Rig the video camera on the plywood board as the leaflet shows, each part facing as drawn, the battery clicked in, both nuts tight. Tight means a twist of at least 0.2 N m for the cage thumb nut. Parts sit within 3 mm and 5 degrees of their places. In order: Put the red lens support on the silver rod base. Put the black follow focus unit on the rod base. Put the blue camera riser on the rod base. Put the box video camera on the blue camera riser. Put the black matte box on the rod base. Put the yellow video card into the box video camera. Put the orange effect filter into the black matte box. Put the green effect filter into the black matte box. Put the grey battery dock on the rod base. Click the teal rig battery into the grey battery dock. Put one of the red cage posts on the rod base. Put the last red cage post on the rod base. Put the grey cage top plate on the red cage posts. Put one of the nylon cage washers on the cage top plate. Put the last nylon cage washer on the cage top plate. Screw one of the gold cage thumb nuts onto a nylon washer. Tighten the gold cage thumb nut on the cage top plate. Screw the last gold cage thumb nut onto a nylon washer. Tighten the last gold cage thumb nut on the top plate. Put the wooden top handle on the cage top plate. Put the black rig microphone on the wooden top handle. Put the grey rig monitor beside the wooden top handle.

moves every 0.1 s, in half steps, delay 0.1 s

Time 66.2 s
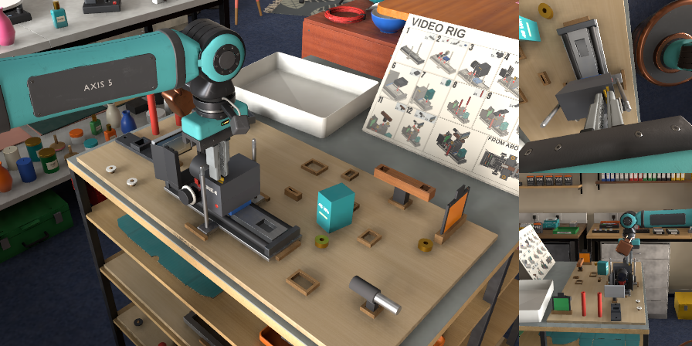C535 R482632442500600500429500429007

R596426495
R631452493
R657478491
R668492490500500500512
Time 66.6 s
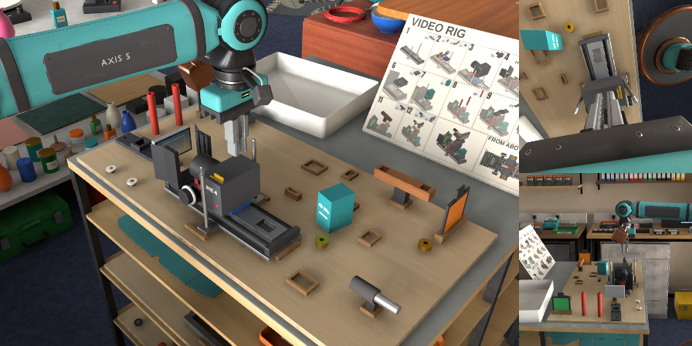C535 R493620442500600500429500429007

R671500490
R671504490501500498511
R671508490
R669512489499500497511
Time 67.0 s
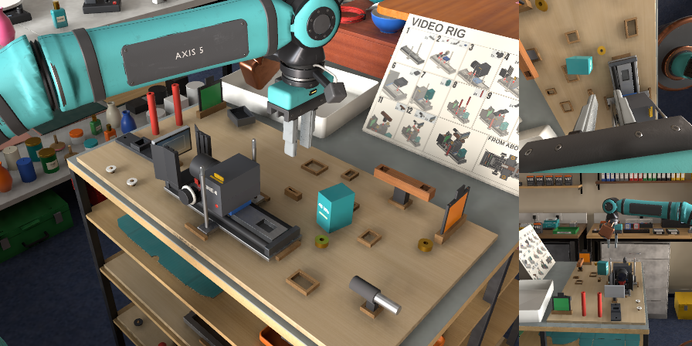C535 R520619440499600501429500429030

R668514490
R668518490
R668522490
R667526490
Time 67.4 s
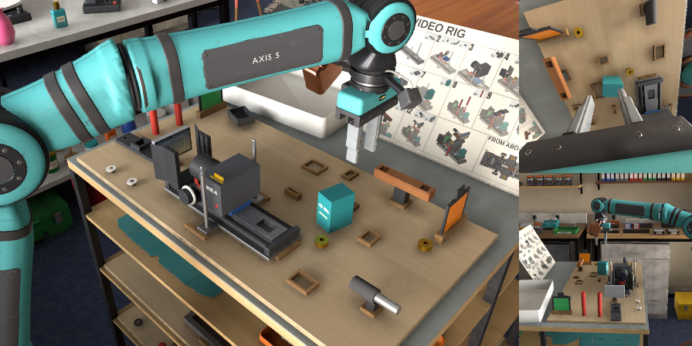C535 R551622438499600501429500429041

R661530491
R651532493
R631536493
R610538493
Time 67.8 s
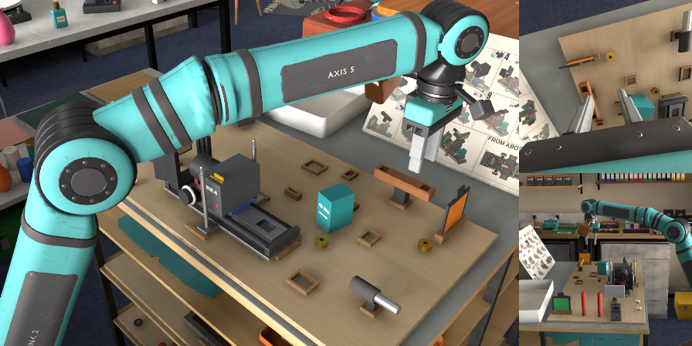C535 R574626437499600501429500429041

R575540495
R545540497
R519528499
hold
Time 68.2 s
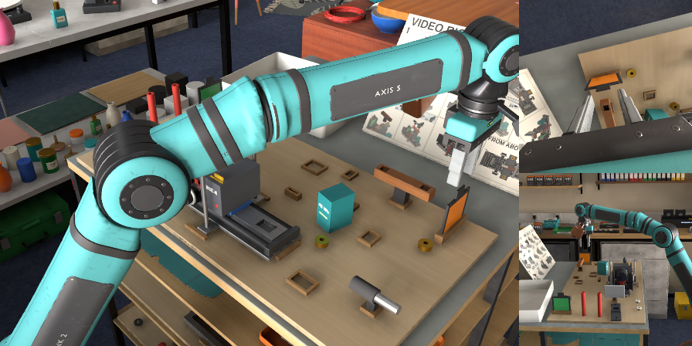C535 R589634436499600500429500429041

R498502499
hold
hold
hold
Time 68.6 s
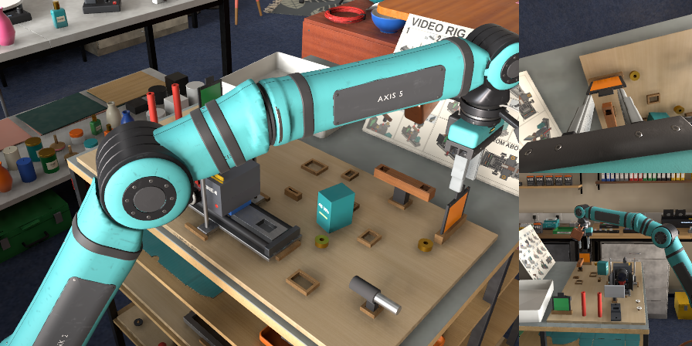C535 R590635436500600500429500429041

R496512498500502500500
R497526496
R497534496
R498530499
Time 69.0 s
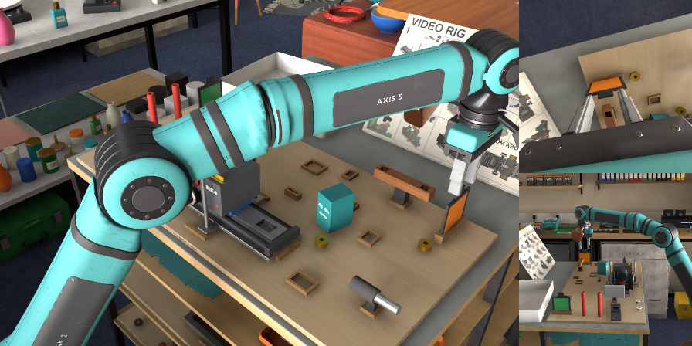C535 R590639436500600500429500430041

hold
hold
R498500499
R496498498500500500460
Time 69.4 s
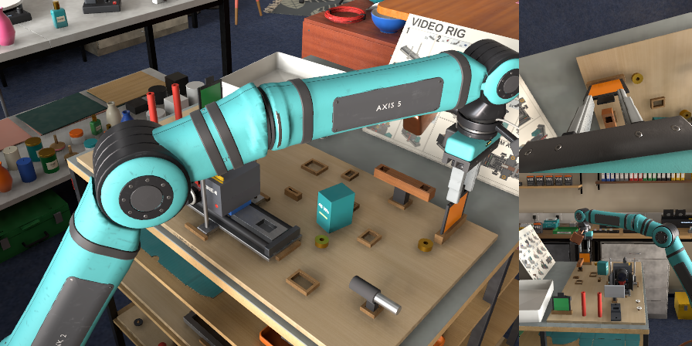C535 R590641436500600500429500430041

hold
hold
hold
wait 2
R498474499
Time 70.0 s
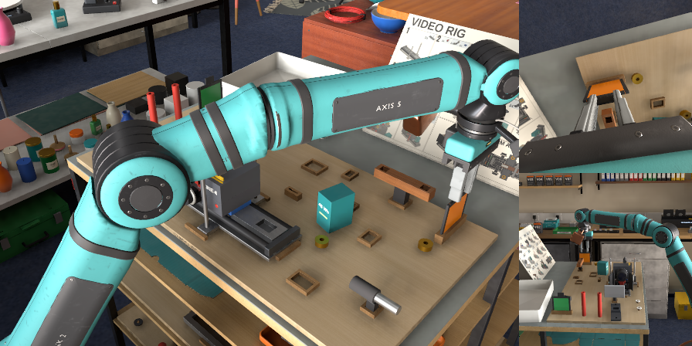C535 R590641436500600500429500430027

R496450500
R485416503
R467394507
R431384518
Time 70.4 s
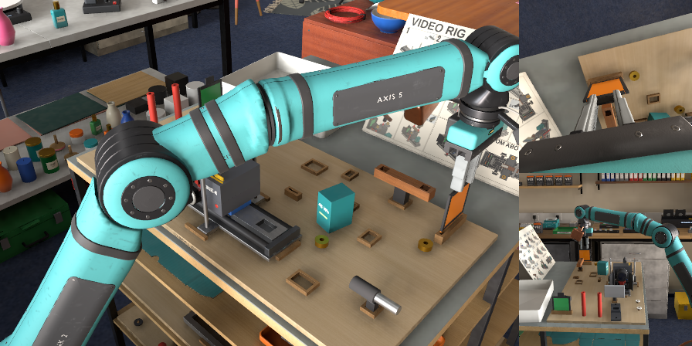C535 R589634436500600500429500430027

R400388526
R370404535
R354418540
R347432540
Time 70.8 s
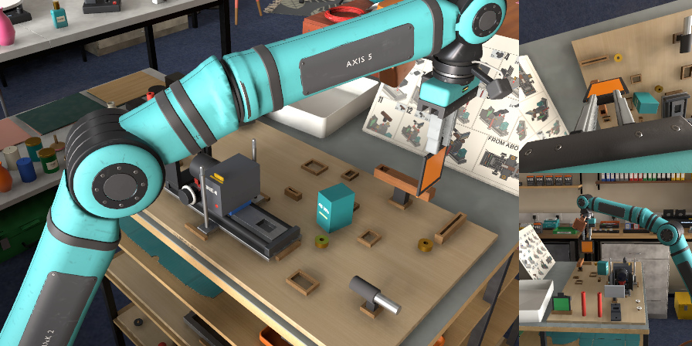C535 R574617441500600500429500430027

R343440543
R341448542
R340452544
R338458545
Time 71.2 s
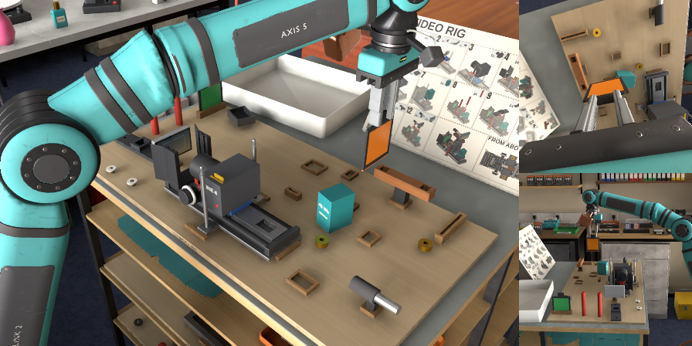C535 R549608448500600500429500430027

R338462545500498500500
R338466545
R336470544
R336474544
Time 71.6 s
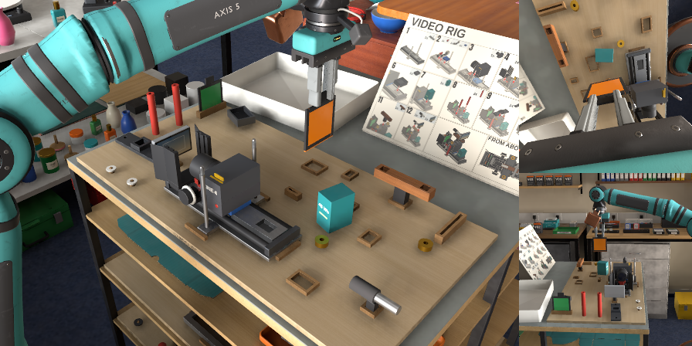C535 R524602455500600499429500429027

R335480545
R335484545
R335490545
R338496545
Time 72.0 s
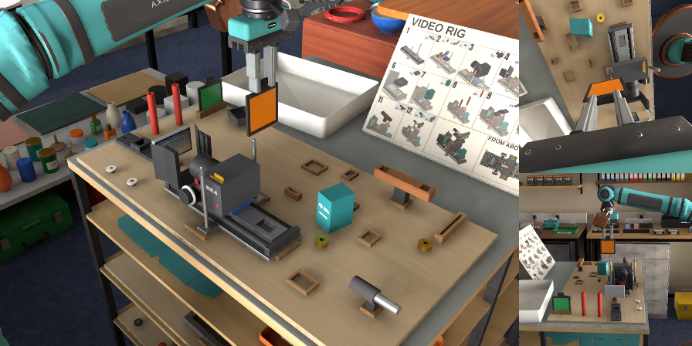C535 R498600463501600499429500429027

R343504543
R357514539
R373522534
R400534526
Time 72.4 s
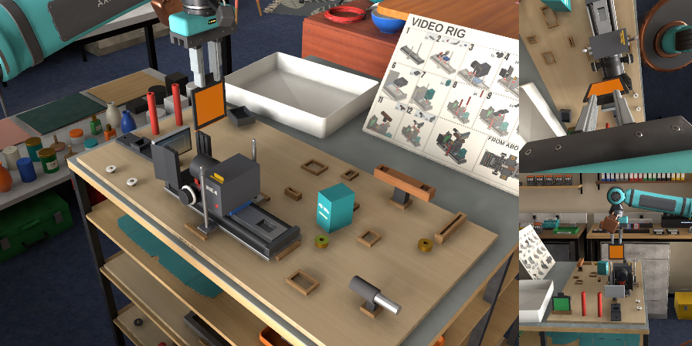C535 R474601470501600499429500429027

R428544520
R458546511
R479542505502500501500
R493528501
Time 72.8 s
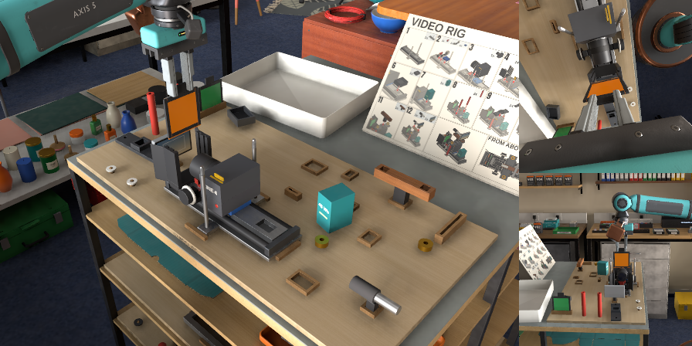C535 R463608473500600499429500429027

hold
hold
R498498499
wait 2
R500498500
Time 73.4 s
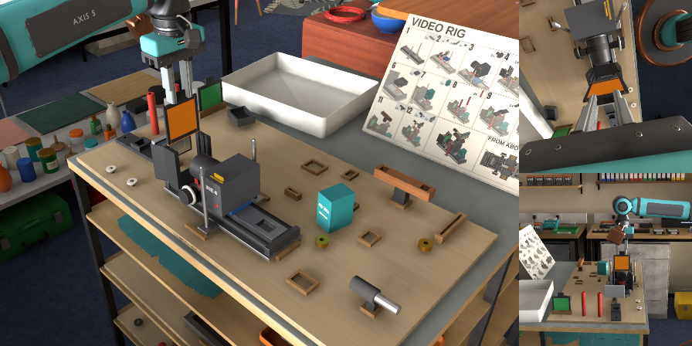C535 R462610473500600500429500429027

R500500500502502501500
R501502498
R501504498
R499506497
R498508499
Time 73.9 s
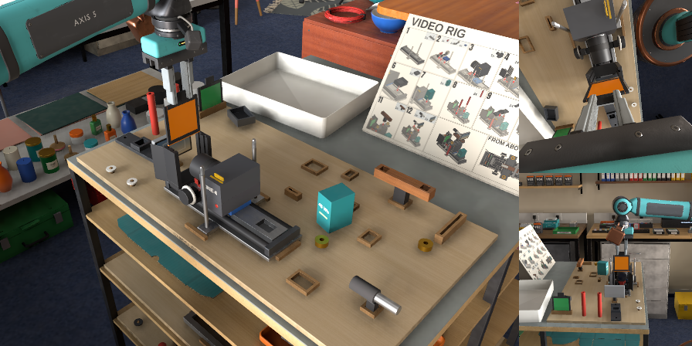C535 R463611474500600501429500430027

R498510499
R498512499
hold
hold
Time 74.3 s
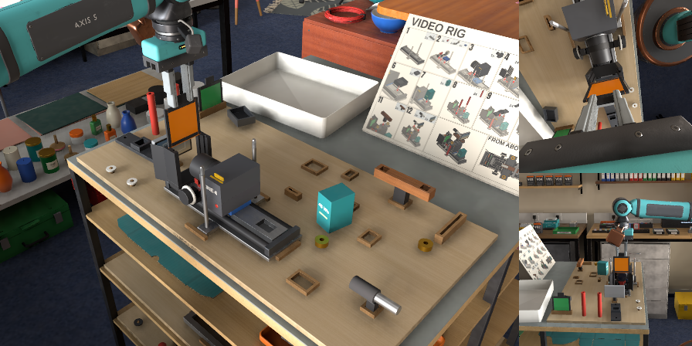C535 R463613474500600501429500430027

R499500497
hold
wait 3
R498500499
R498508499
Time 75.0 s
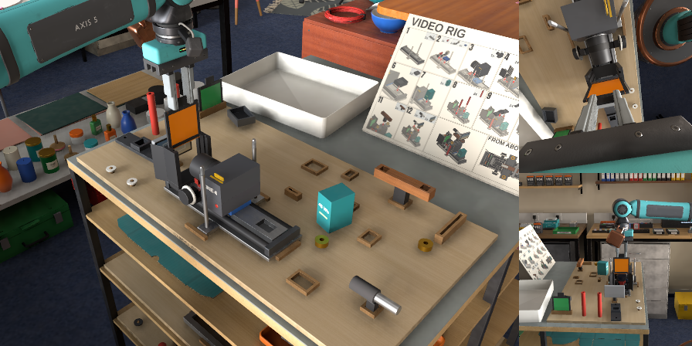C535 R463614474500600501429500430027

R498520499
R499534497
R499544497
R499554497
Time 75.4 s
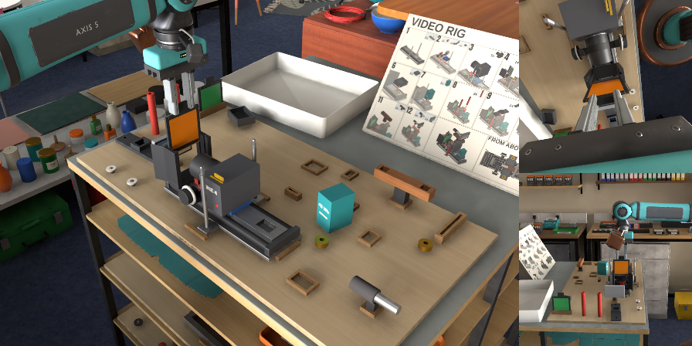C535 R463618474500600501429500430027

R498558499
R498556499
R498548499
R498538499
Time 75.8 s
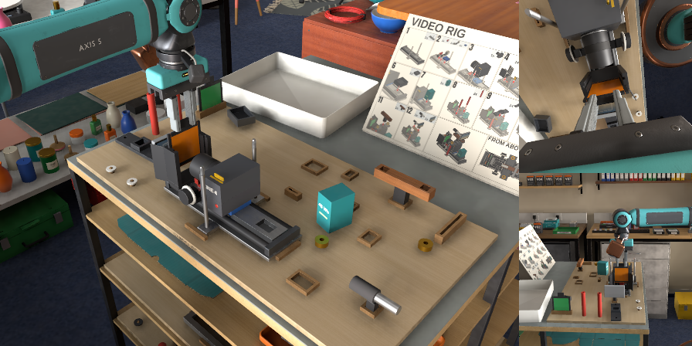C535 R463627474500600501429500430027

R498528499
hold
R499506497
hold
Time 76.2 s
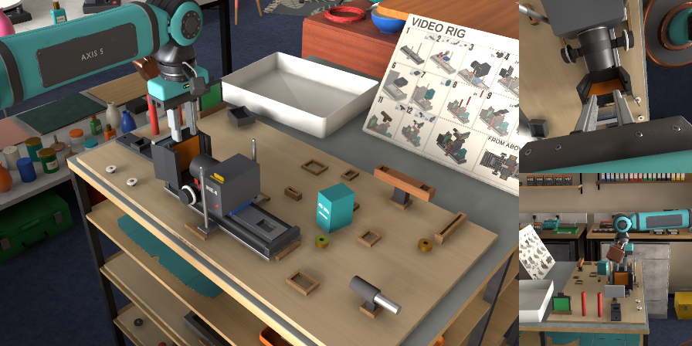C535 R463631474500600501429500430027

hold
hold
R498500499500500500510
R498500499500500500505
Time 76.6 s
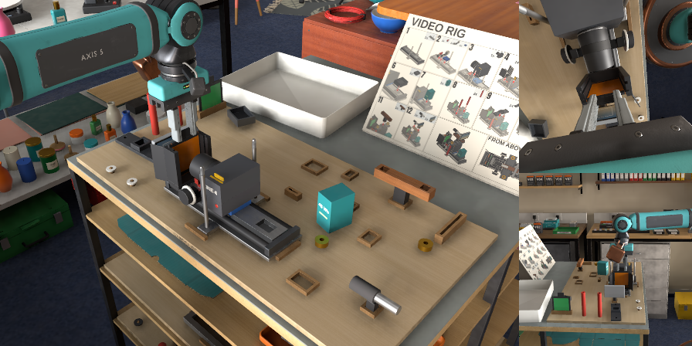C535 R463631474499600501429500430036

hold
hold
hold
hold
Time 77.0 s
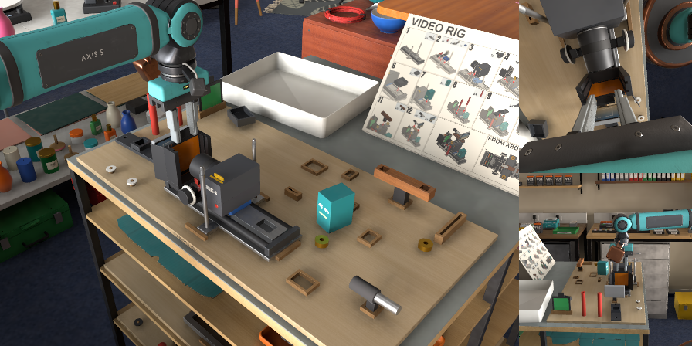C535 R463632474499600501429500430032

R499472497
R498448499
R500426509
R499424522
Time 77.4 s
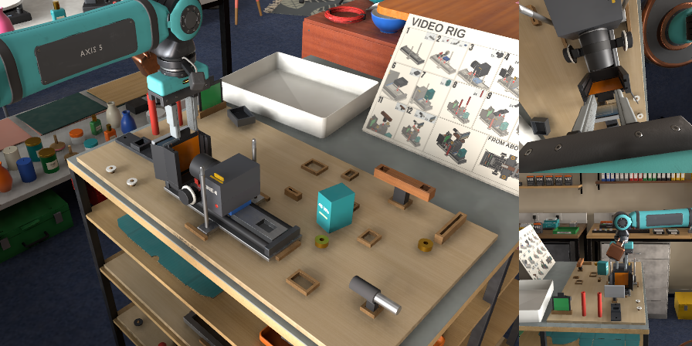C535 R463627474499600501429500430032

R501440553
R503458583500500500503
R504478616
R507490640500500500503
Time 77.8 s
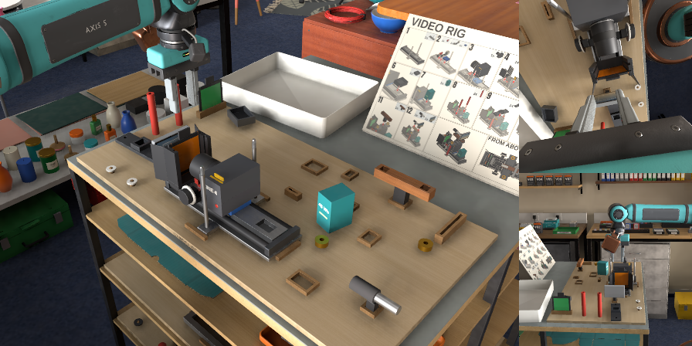C535 R463618482499600501429500430035

R507500656
R507506665500500500504
R506512667
R505518668
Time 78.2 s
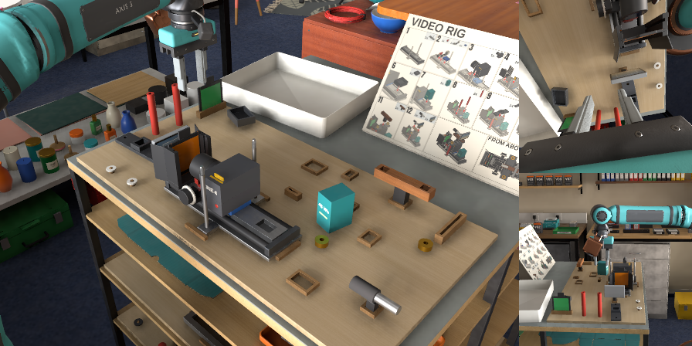C535 R465618507500600500429500430042

R505524668
R508528668
R507534660
R507540651501498498500
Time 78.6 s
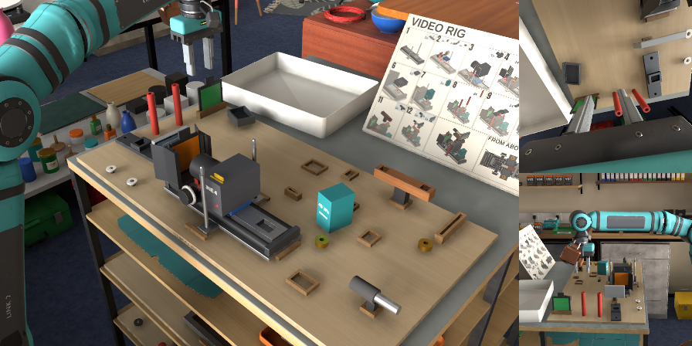C535 R466622534499600500429500430042

R505546630
R504548607
R502548572
R501544541
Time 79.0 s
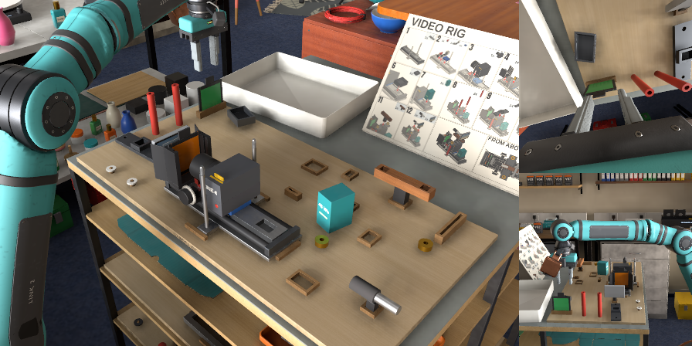C535 R468630556500600500429500429042

R500532516
hold
hold
hold
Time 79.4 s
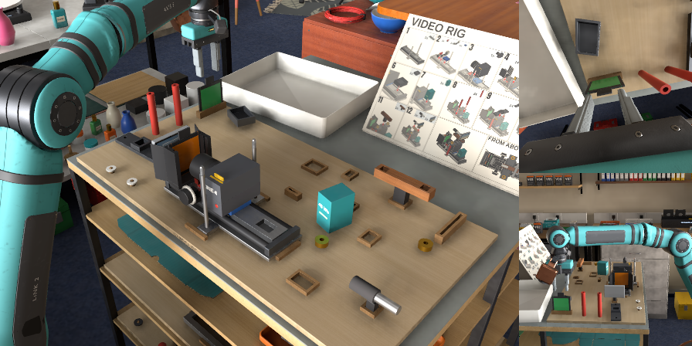C535 R468635559500600500429500429042

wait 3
R501498498
hold
hold
R504512497
R504528497499502502500
R504536497
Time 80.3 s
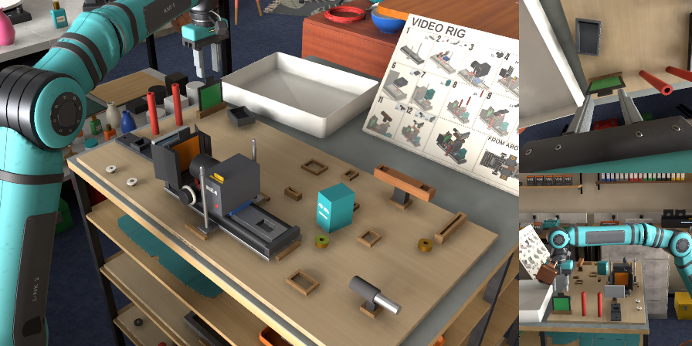C535 R468636559500600500429500429042

R501534498
R499520497500500500500
R499508497
hold
